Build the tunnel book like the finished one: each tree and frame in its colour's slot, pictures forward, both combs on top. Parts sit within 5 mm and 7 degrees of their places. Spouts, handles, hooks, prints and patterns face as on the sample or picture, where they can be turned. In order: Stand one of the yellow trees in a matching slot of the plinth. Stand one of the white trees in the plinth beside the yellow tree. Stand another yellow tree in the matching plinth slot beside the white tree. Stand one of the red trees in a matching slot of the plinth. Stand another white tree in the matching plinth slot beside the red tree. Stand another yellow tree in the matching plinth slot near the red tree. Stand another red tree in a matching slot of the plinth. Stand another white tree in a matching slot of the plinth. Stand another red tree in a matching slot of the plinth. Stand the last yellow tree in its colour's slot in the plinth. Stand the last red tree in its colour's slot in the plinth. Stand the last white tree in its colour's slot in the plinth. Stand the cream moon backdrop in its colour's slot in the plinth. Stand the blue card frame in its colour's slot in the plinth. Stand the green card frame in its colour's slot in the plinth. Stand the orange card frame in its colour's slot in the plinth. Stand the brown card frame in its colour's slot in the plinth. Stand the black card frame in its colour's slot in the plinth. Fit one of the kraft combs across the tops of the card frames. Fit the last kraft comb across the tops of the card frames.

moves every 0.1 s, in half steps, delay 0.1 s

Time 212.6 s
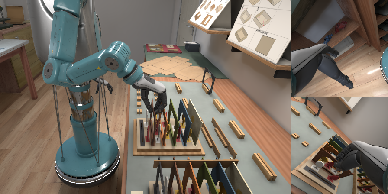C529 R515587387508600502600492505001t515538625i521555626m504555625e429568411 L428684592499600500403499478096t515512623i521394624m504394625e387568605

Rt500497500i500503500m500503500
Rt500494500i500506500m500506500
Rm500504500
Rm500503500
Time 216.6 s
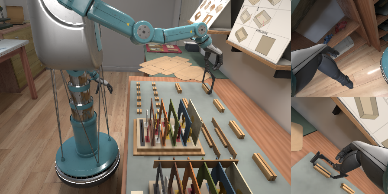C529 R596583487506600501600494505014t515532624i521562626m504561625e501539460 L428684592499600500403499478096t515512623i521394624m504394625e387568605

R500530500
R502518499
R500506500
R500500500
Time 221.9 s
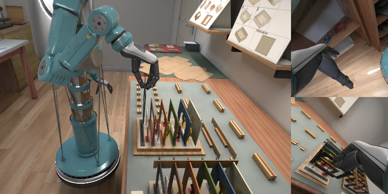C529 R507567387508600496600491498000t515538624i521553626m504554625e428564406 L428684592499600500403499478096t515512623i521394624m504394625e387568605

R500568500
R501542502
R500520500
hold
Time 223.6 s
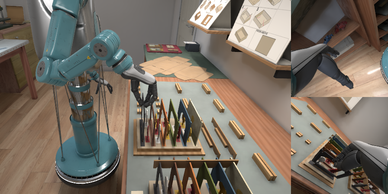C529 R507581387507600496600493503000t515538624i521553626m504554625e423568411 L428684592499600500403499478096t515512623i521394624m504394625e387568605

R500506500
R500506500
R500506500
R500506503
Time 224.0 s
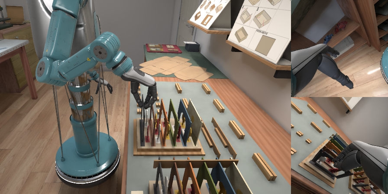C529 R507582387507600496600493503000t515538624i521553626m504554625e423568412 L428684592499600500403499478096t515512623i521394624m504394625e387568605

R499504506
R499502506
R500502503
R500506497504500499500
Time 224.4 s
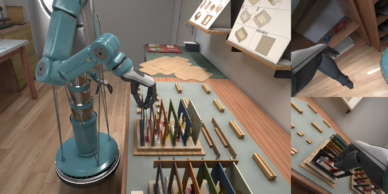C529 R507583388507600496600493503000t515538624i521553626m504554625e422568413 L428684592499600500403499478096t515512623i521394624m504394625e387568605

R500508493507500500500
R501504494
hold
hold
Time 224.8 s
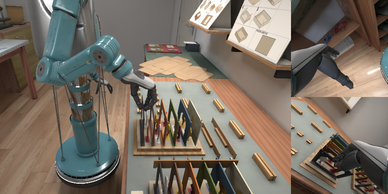C529 R507584387507600500600493503000t515538624i521553626m504554625e423568413 L428684592499600500403499478096t515512623i521394624m504394625e387568605

hold
R500506497503500500500
R500512497
R500512497503500500500
R500512497i500498500m500499500
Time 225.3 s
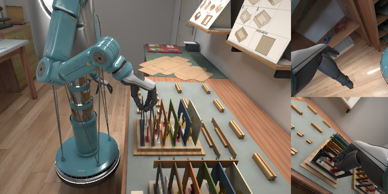C529 R507585386507600501600493503000t515538624i521553626m504554625e423568413 L428684592499600500403499478096t515512623i521394624m504394625e387568605

Rt500501500i500499500m500499500
Rt500499500i500500499m500501500
Rt500498500i500501500m500502500
R500502500t500498500i500503500m500503500
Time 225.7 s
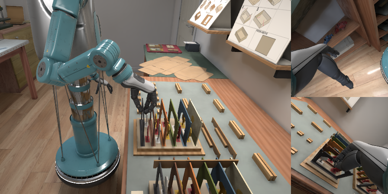C529 R507586386507600501600493503001t515537624i521553626m504554625e423569413 L428684592499600500403499478096t515512623i521394624m504394625e387568605

Rt500497500i500503500m500503500
Rt500495500i500508500m500506500
Rt500497500i500507500
hold
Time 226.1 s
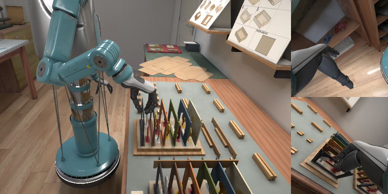C529 R507587386507600501600493503008t515534624i521556626m504558625e423569413 L428684592499600500403499478096t515512623i521394624m504394625e387568605

hold
R500498500
R500492500
R500480500
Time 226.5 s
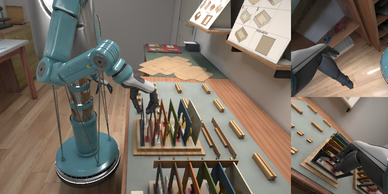C529 R507587386507600501600493503014t515532624i521562626m504561625e423569413 L428684592499600500403499478096t515512623i521394624m504394625e387568605

R500466500
R500456500
R500462500
R500474500e511498492
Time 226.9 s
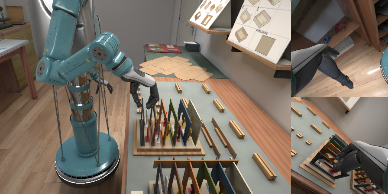C529 R507580386507600501600493503014t515532624i521562626m504561625e424567410 L428684592499600500403499478096t515512623i521394624m504394625e387568605

R500486500
hold
hold
hold
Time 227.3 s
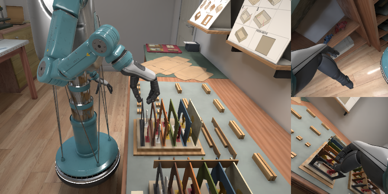C529 R507576386507600501600493503014t515532624i521562626m504561625e425567409 L428684592499600500403499478096t515512623i521394624m504394625e387568605

B499496500
B497485500
B495469501
B493456501
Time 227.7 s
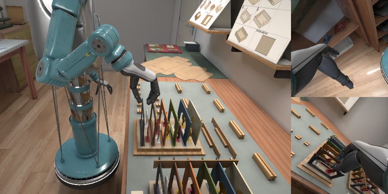C529 R507576383507600501600493503014t515532624i521562626m504561625e425567407 L428684588499600499403499478096t515512623i521394624m504394625e387568603

B491449501
B491448501
B492452501
B493462500
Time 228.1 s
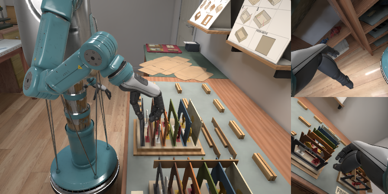C529 R509577359507600502600493503014t515532624i521562626m504561625e427567385 L429684565499600500403499477096t515512623i521394624m504394625e388568581

B496476500
R499498506500500500500 B499491500
R500496507
hold
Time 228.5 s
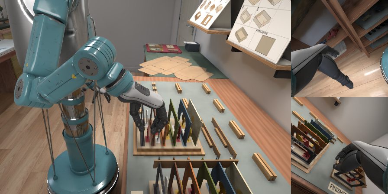C529 R509577350506600502600493503014t515532624i521562626m504561625e428567373 L430684556499600500403499477096t515512623i521394624m504394625e389568569

hold
hold
hold
hold
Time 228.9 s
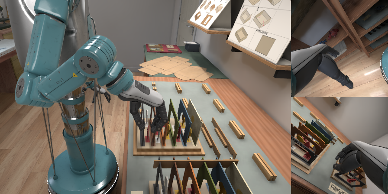C529 R509577351506600502600493503014t515532624i521562626m504561625e428567374 L429684556499600500403499477096t515512623i521394624m504394625e389568570

R508494504
R518488512
R540486525500500503500
R564488538
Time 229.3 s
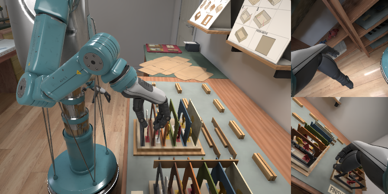C529 R512575353506600502600494503014t515532624i521562626m504561625e429566373 L429684556499600500403499477096t515512623i521394624m504394625e389568569

R580492546500500503500
R586496552
R590498554498498501500
R590500554498498501500
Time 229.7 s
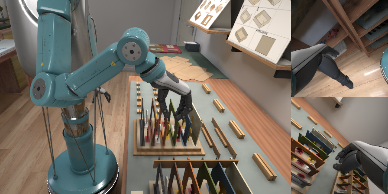C529 R529574363504600501600496503014t515532624i521562626m504561625e442564370 L429684556499600500403499477096t515512623i521394624m504394625e389568569

R590500554e580488512
R590500554501500502500e583488520
R590504554500498503500
R588512555
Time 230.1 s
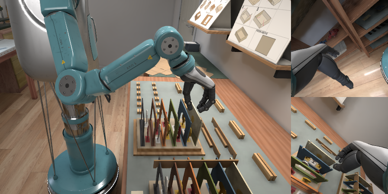C529 R548574374501600501600498504014t515532624i521562626m504561625e459561372 L429684556499600500403499477096t515512623i521394624m504394625e389568569

R583530551500500500500
R574550545500500500500
R556574534
R537590525500498500500
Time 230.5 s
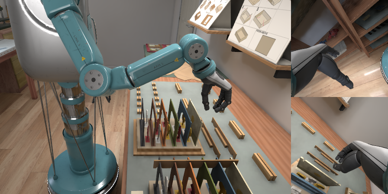C529 R565581384500600500600500504014t515532624i521562626m504561625e473559379 L430684556499600500403499477096t515512623i521394624m504394625e389568569

R519594513
R506586505
R500566503
R498540501
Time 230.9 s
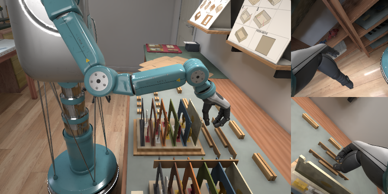C529 R569600387499600500600501505014t515532624i521562626m504561625e474562384 L430684556499600500403499477096t515512623i521394624m504394625e389568569

R500518500
hold
hold
hold
R500512500
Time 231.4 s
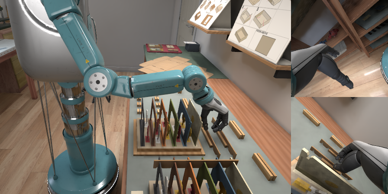C529 R569603387500600500600500505014t515532624i521562626m504561625e473563385 L429684556499600500403499477096t515512623i521394624m504394625e389568569

R502524499
R502530499
R503528500
R500518500
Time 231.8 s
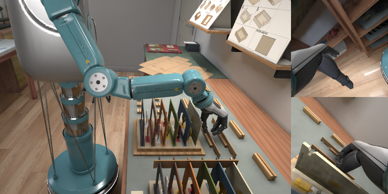C529 R569608387500600500600500505014t515532624i521562626m504561625e473563386 L429684556499600500403499477096t515512623i521394624m504394625e389568569

hold
hold
Rt500503500i500495499m500498500
Rt500505500i500493499m500495500
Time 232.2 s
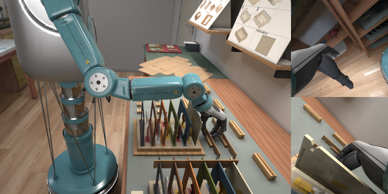C529 R569610387500600500600500505014t515532624i521562626m504561625e473564386 L429684556499600500403499477096t515512623i521394624m504394625e389568569

Rt500505500i500494500
Rt500505500i500495500m500495500
Rt500505500i500495500m501500500
Rt500505500i500495500m500501500
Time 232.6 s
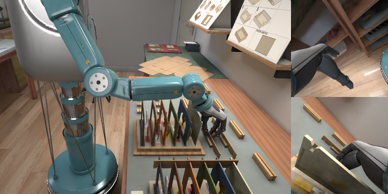C529 R569610387500600500600500505003t515537625i521554626m504557626e473564386 L429684556499600500403499477096t515512623i521394624m504394625e389568569

R498500501t500502499i500498499m500498499
R500494500
R500486500
R500472500
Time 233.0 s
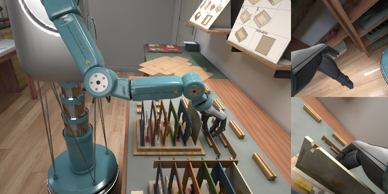C529 R569609387500600500600500505001t515538624i521554625m504556625e473564386 L430684556499600500403499477096t515512623i521394624m504394625e389568569

R500466500
R500470500
R500478500
hold
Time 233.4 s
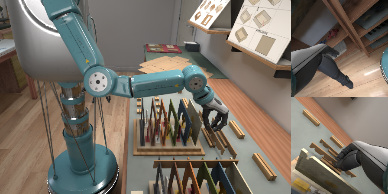C529 R569603387500600500600500505001t515538624i521553625m504556625e473563385 L429684556499600500403499477096t515512623i521394624m504394625e389568569

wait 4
R501500502
Rt501503500i500498500m500499500
hold
hold
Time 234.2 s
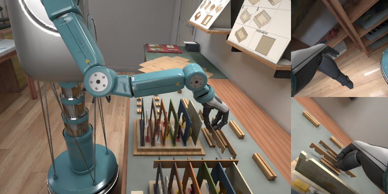C529 R569602387500600500600500505001t515538624i521553625m504556625e474563385 L429684556499600500403499477096t515512623i521394624m504394625e389568569

hold
R500486500
R500466500
R500436500
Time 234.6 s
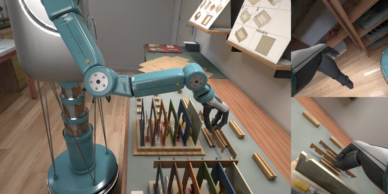C529 R569601387500600500600500505001t515539625i521553626m504555625e474562385 L429684556499600500403499477096t515512623i521394624m504394625e389568569

R498414501
R491400504
R482400506
R474420509500498500500
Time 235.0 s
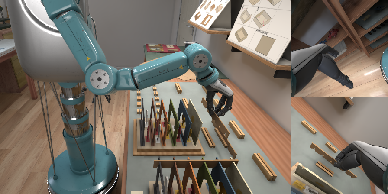C529 R568584387500600500600500505001t515539625i521553626m504555625e476559382 L429684556499600500403499477096t515512623i521394624m504394625e389568569

R473446510500494500500e500496493
R475468510500480500500
R477480509500468500500
R476484507500462500500
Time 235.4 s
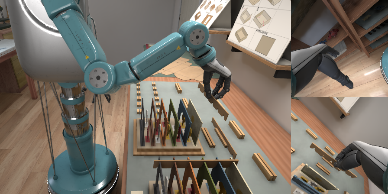C529 R563571389501600500599499512001t515539625i521553626m504555625e476557379 L429684556499600500403499477096t515512623i521394624m504394625e389568569

R476486507502462499500
R475488510502462499500
R474490511502462499500
R471492511502462499500
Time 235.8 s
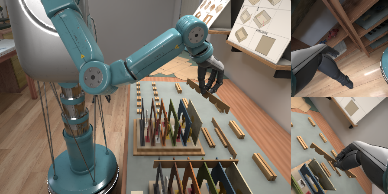C529 R558568391502600500592498539001t515539625i521553626m504555625e474556375 L429684556499600500403499477096t515512623i521394624m504394625e389568569

R469494512500462500500
R467496512500462500500
R465498513502462499500
R457500516502462499500
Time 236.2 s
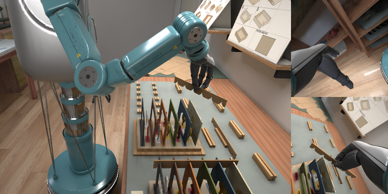C529 R551566394502600501578498563001t515539625i521553626m504555625e472555372 L429684556499600500403499477096t515512623i521394624m504394625e389568569

R450500519500464500500
R448502520500464500500
R450502519502462499500
R456502517502462499500e483494483
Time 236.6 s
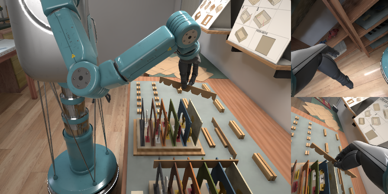C529 R541566398503600502557497582001t515539625i521553626m504555625e468555370 L429684556499600500403499477096t515512623i521394624m504394625e389568569

R460504513500462500500e485488479
R465506513500462500500e490484480
R471504511502462499500e493478476
R477506509502464499500e499480481
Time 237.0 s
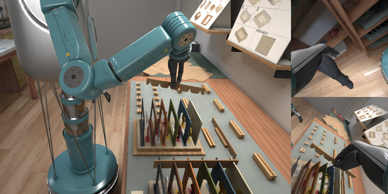C529 R532567401504600503532496595001t515539625i521553626m504555625e465554366 L429684556499600500403499477096t515512623i521394624m504394625e389568569

R481508508502464499500e503480483
R487508507500470500500e504480485
R492508503500480500500e503484488
R496504501
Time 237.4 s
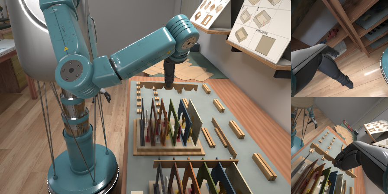C529 R528569403503600505507495600001t515539625i521553626m504555625e465549362 L430684556499600500403499477096t515512623i521394624m504394625e389568569

R497502500500498500500
R500500500
hold
hold
R500506500
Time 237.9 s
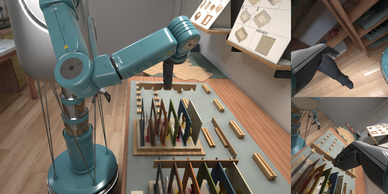C529 R527569403503600505503495600001t515539625i521553626m504555625e465548361 L429684556499600500403499477096t515512623i521394624m504394625e389568569

R500514500
R500526500
R502534499498498501500
R502528499
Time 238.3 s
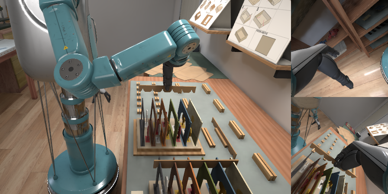C529 R527572403503600505503495600001t515539625i521553626m504555625e464549362 L429684556499600500403499477096t515512623i521394624m504394625e389568570

R500518500
R498510501
hold
hold
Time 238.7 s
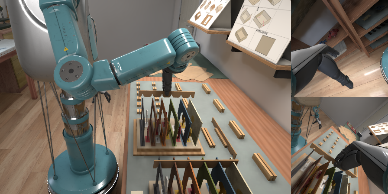C529 R527577403503600504502496600001t515539625i521553626m504555625e464550362 L429684556499600500403499477096t515512623i521394624m504394625e389568570

hold
R502506499
R502514499
R500518500
R500518500
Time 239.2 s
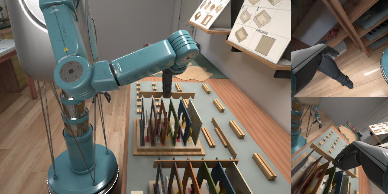C529 R527578403503600504502496600001t515539625i521553626m504555625e463551363 L429684556499600500403499477096t515512623i521394624m504394625e389568569

R500518500
R500518500
R500518500
R500516500
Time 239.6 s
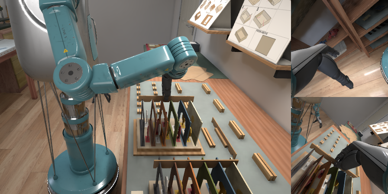C529 R527582403503600504502496600001t515539625i521553626m504555625e462552363 L429684556499600500403499477096t515512623i521394624m504394625e389568569

R500514500
R500512500
hold
R500502500
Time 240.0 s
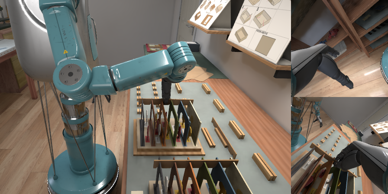C529 R527585403503600504502496600001t515539625i521553626m504555625e462553364 L429684556499600500403499477096t515512623i521394624m504394625e389568569

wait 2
Rt500501500i500499500
Rt500499500i500499500
Ri500501500m500501500
Rt500498500i500502500m500502500
Rt500498500i500503500m500503500
Rt500497500i500504500m500504500
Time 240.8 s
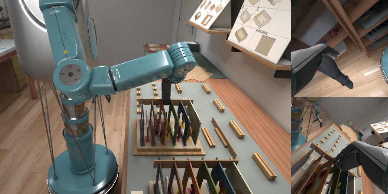C529 R527585403503600504502496600003t515537625i521555626m504556625e462553364 L429684556499600500403499477096t515512623i521394624m504394625e389568569

Rt500494500i500507500m500506500
Rt500496499m500503500
Rm500502500
hold
